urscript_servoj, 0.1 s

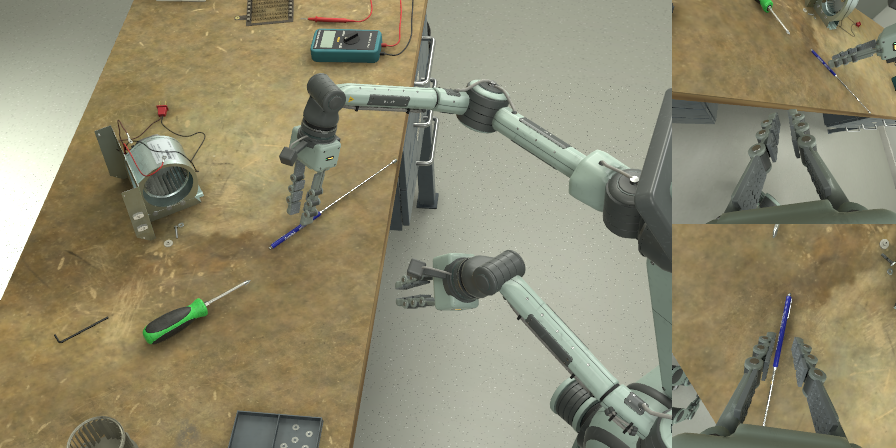R joints 89 88 -60 78 -91 97 -13, 494 -632 940, 38 3 -93, 7 -100 0, 26. L joints 103 -2 -75 84 -90 61 63, 495 -310 1003, 20 -69 -70, -51 -68 53, 15. Torso joints 240. Camera 1144 636 2452, -33 -59 -74, -81 58 -10
servoj([1.5564, 1.5282, -1.0503, 1.3698, -1.5822, 1.6884, -0.2298]) # right
rq_move(197) # right
servoj([1.7943, -0.0284, -1.3162, 1.4593, -1.5767, 1.0611, 1.1049]) # left
rq_move(223) # left
set_torso([0.240])

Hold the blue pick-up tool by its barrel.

servoj([1.5169, 1.5366, -1.0730, 1.3922, -1.5642, 1.6279, -0.2146]) # right
